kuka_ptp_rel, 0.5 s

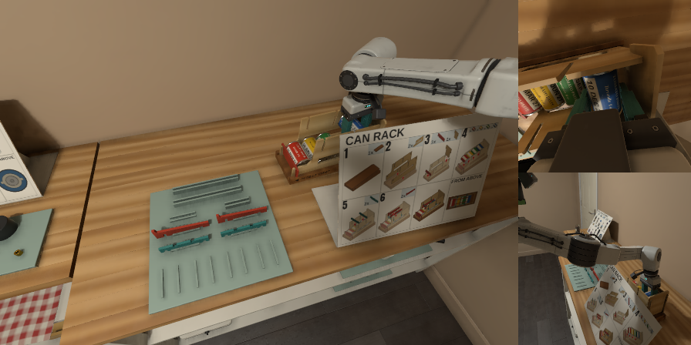R joints 59 83 -107 73 80 -75 25, 878 -341 122, -2 -14 -99, -12 -98 14, 54. Torso joints 571. Base. Camera 510 162 605, 56 -27 -79, -43 -90 0

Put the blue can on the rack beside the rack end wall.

PTP_REL {A1 -1.89, A2 -4.70, A3 -1.06, A4 -5.20, A5 -2.81, A6 2.92, A7 -1.52}
GRIP(41.5)
